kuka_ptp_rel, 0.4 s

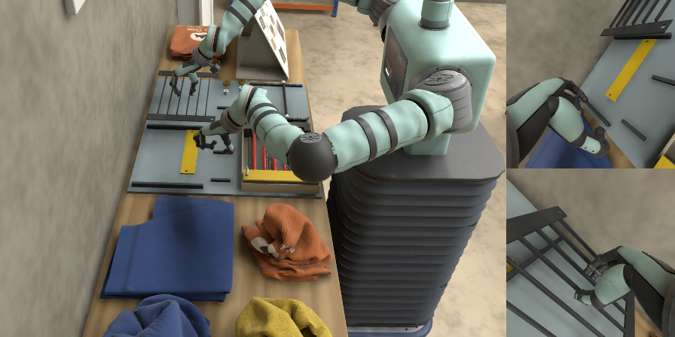R joints 99 51 -123 78 74 -30 83, 638 -253 89, 1 0 -100, 100 -1 1, 25, tips 13 20 104, 20 58 105, 5 58 105. L joints 78 46 -79 103 67 -75 91, 533 71 117, -1 0 -100, -97 25 1, 31, tips 13 -9 91, 13 -70 91, 5 -36 62. Torso joints 264. Base. Camera 480 1065 927, -4 -75 -66, -100 1 5

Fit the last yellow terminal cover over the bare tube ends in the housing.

R: PTP_REL {A1 -2.41, A2 7.13, A3 0.55, A4 -1.66, A5 6.33, A6 4.88, A7 -15.17}
R: GRIP(10.2)
L: PTP_REL {A1 0.91, A2 -20.28, A3 -1.30, A4 -24.32, A5 -3.47, A6 -0.73, A7 4.96}
L: GRIP(31.9)
